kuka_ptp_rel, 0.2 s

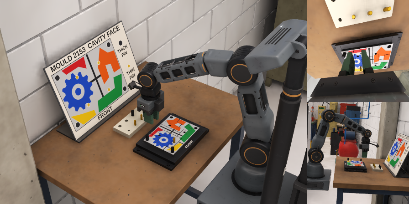R joints -13 8 108 0 64 13, 448 91 99, 0 0 -100, 0 -100 0, 21. Torso joints 384. Base. Camera -335 1098 1165, 48 -63 -62, -80 -60 -2

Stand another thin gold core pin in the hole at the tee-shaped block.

PTP_REL {A1 1.56, A2 8.28, A3 -7.87, A4 0.01, A5 -0.41, A6 -1.57}
